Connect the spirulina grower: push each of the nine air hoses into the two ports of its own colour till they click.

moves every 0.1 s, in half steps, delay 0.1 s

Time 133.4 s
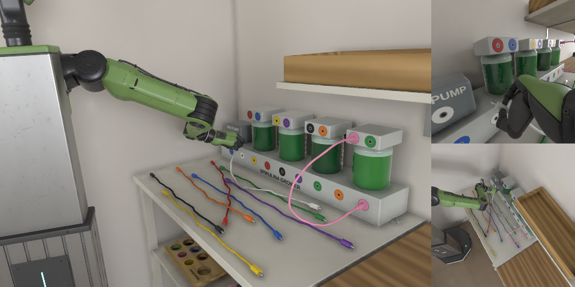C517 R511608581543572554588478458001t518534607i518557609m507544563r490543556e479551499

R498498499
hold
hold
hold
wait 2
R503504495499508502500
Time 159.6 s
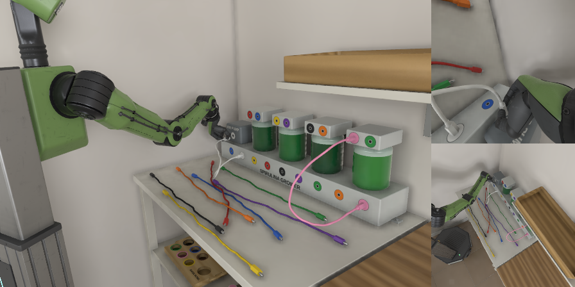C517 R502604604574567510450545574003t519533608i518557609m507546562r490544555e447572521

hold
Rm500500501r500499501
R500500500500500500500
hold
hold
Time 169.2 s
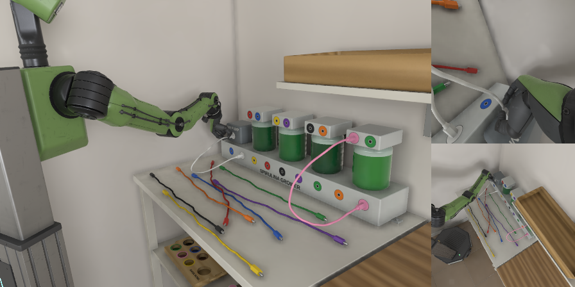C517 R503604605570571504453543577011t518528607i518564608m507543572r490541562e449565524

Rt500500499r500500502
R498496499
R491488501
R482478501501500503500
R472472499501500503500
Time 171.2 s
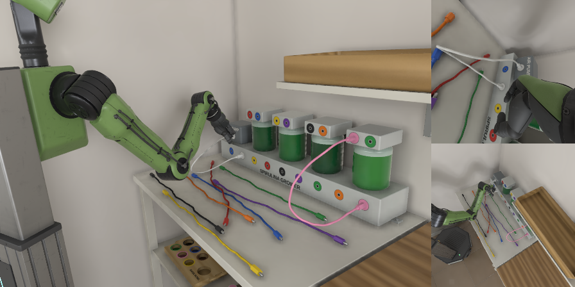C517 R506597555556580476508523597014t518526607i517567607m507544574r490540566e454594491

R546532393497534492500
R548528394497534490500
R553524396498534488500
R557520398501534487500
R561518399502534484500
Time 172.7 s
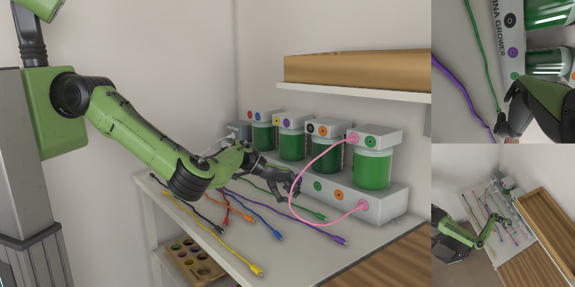C517 R547621472541568439582502557014t518526607i517567607m507544574r490540566e475575423

R525508445503510493500
R513502473502506496500
hold
R500498500
hold
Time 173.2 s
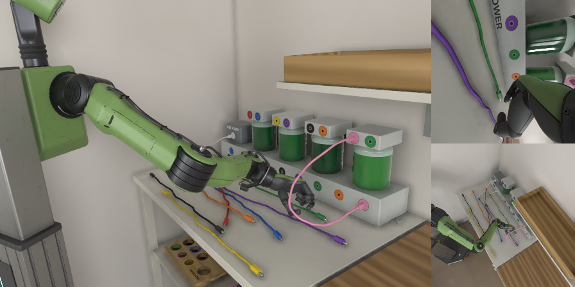C517 R553624460540567437587496550014t518526607i517567607m507544574r490540566e476568417

R504500502
R520504508501500503500
R540508519502500505500
R546510525502500505500
R541514527504498506500
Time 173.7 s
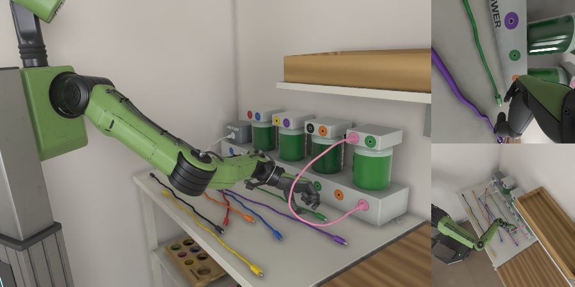C517 R558625462538568437587498550014t518526607i517567607m507544574r490540566e476572421

R528518520504498506500
R519522508502498505500
R515516491
R515506478499500497500
R509506482501500498500
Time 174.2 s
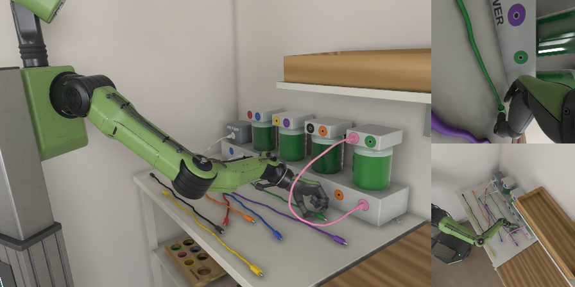C517 R565630465536571439586500551014t518526607i517567607m507544574r490540566e476578430

R503510493t500504500i500496500
R498510499t500505500
R500504500500500500500i501495500
Ri501495500
R500502500
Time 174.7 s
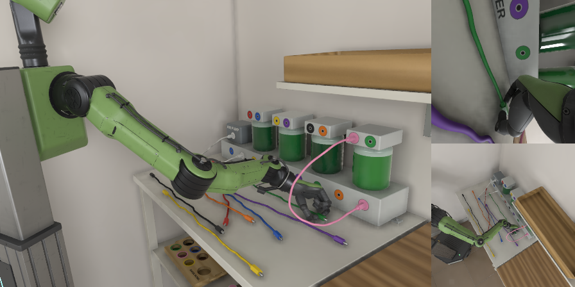C517 R566631463536571439586500551008t517531606i518563608m507544574r490540566e476578430

Rt500502500i500495500
Rt500503500i500495500
Rt501501500i500499500
Rt501505497i501494497m500500499r500500499
R499504497t502511494i502488493m500500497r500500497
Rt502516491i503484490
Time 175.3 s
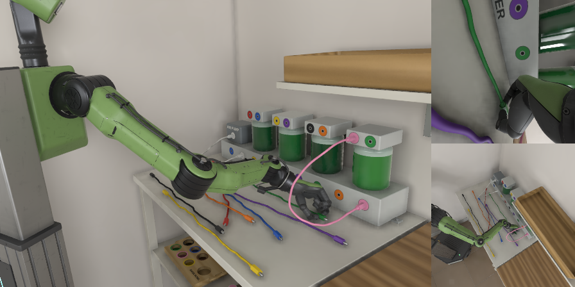C517 R566631463536571439586500551004t517533606i518560608m507544573r490541566e476578430

Rm500500497r500500497
Rt502517492i503484491m500500497r500500497
Rt502516492m500500497
Rm500500497r500500497
hold
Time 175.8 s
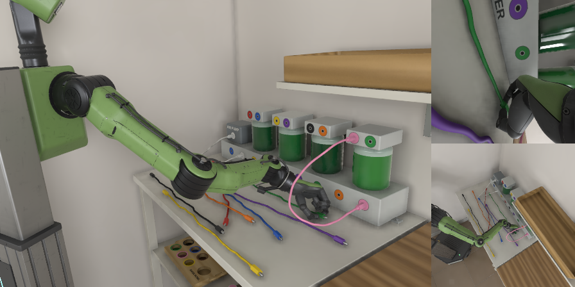C517 R566631463536571439586499551001t517534606i519558607m507544568r490541561e476578430

Rm500500497r500501497
hold
R501502498t502518489i503481488m500500497r500501498
R500492500498500499500t503523485i504478484m500501498r500501498
R498478499496500498500
R496468498495502496500t503522486m500501499r500501499
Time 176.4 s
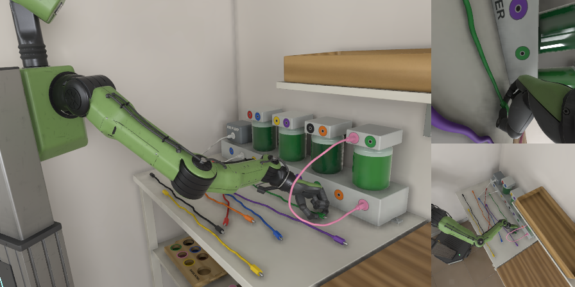C517 R565631463536571439586500551001t518535606i519558608m507544564r490542557e476578430

R494470500497502497500t502517490i503482488m500501498r500501499
R492482499t502513493i503485491r500501498
R492496499498502499500t501510495i502489493
R484514498498502504500r500501500
R476526496500502506500m500500501r500500501
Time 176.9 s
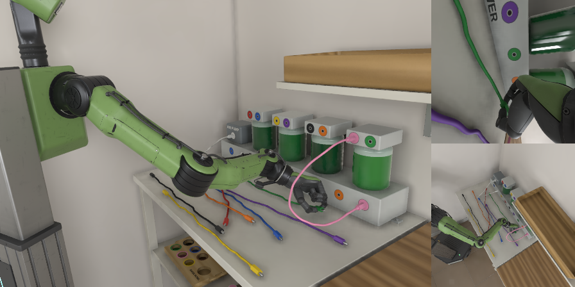C517 R564625463537568437587499550002t518535606i519558608m507546561r490543554e477575427

R479522498
R489510500499500502500
R496500500
R497496501
R496496505
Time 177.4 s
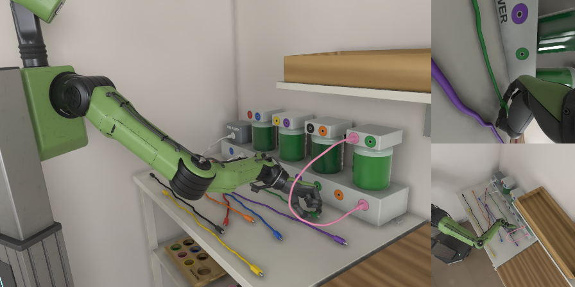C517 R560629462535569436587502549002t518534606i520558608m507546562r490543555e475576427

R493496508500498500500
R486492514501494498500
R482486518503492497500
R484486517503494497500
R492490514503496499500
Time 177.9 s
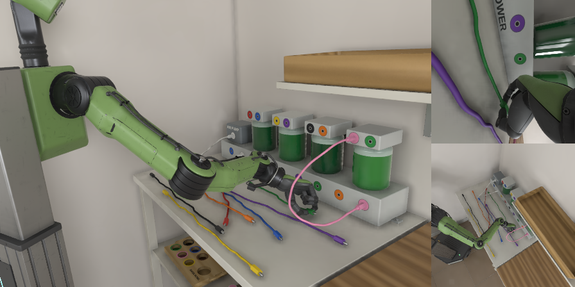C517 R558627465538569438585500552002t518534606i520558608m507546562r490543555e475575425

R498498510
R501504507502498501500
R501514503502498501500
R500520500503498503500
R500518500
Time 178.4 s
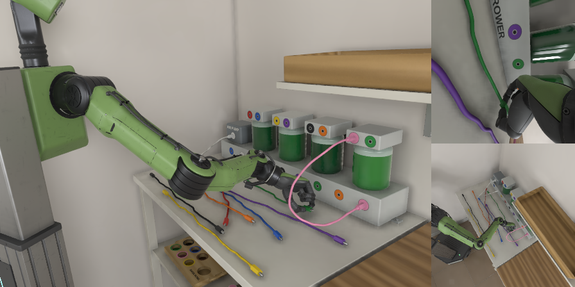C517 R557627467539570440584499554002t518534606i520558608m507546562r490543555e475576424

R499512502
hold
hold
R500500500500500500500
hold
Rt501508497i501491495
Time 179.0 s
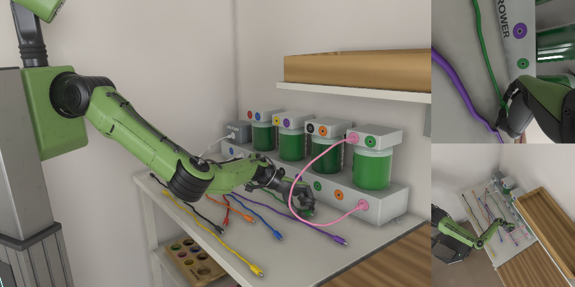C517 R557630467539571441584500555002t518534606i520558608m507546562r490543555e474577425

Rt500503499i500497498
Rt500499500i500501500
Rt500498500i499502500
Rt500497500i500503500
Rt500495501i500504500
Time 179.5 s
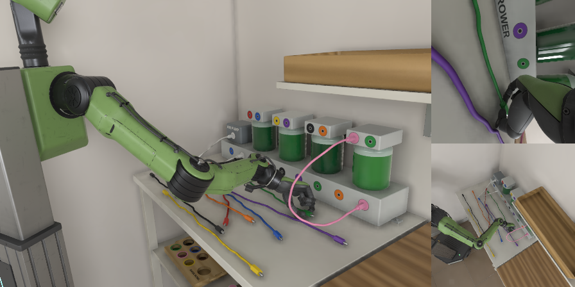C517 R557630467538571441584500555005t518533606i520560608m507546562r490543555e474577425

Rt499493500i498508500m500499505r500498504
Rt499496500i498506500m500499506r500497506
Ri497503500m500500506r500498507
Rm500500506r500499506
Rm500499505r500500505
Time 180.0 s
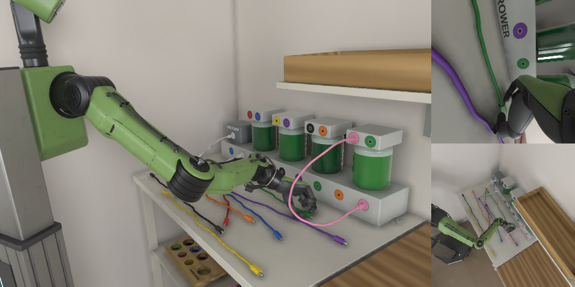C517 R557630467539571441584500555015t517526607i518567608m507545568r490541561e474577425

Rm500499504
hold
hold
R500498500
R501492498498500499500
R501480498497500497500
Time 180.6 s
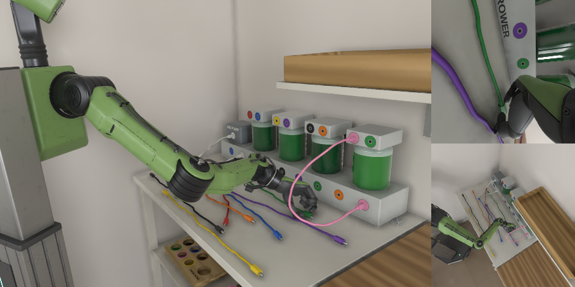C517 R557630467539571441584500555014t517526607i517567608m507544574r490541566e474577425

R502458496497502492500
R504440495496504490500
R504438495494504489500
R502448496495504491500
R499470497
